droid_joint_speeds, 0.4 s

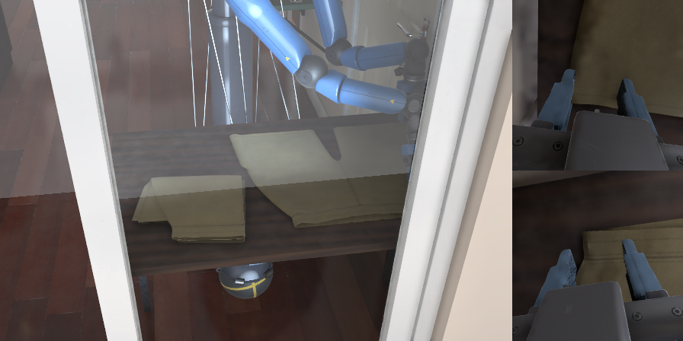R joints -11 43 48 -29 -69 55, 763 -179 62, 45 -37 -81, -62 -78 0, 55. L joints -6 16 100 5 -108 -33, 539 151 55, 11 -10 -99, -65 -76 0, 50. Torso joints 630. Base. Camera 1254 -1475 1037, -53 62 -58, 76 65 0

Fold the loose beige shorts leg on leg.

[0.01, 0.12, -0.37, -0.08, 0.27, 0.12, 0.41, 0.01, 0.08, -0.25, -0.12, 0.00, -0.06, 0.47, 0.000, 0.000, 0.000, 0.000]
